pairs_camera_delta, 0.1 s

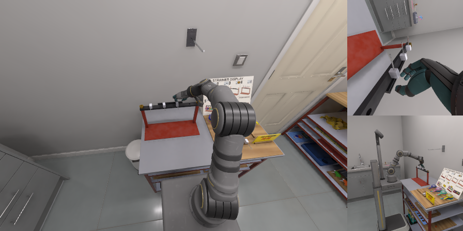R 39 -101 748, -8 15 99, -100 -2 -7, 24, tips 13 21 104, 18 57 106, 4 58 105. Base. Head -8 47. Camera 1554, 0 -68 -73

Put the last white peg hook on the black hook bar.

position x=+1 y=-4 z=-9 grip=+2 thumb thumb_x=+0 thumb_y=-2 thumb_z=+0 index index_x=+0 index_y=+3 index_z=-1 middle middle_x=+0 middle_y=+2 middle_z=+0
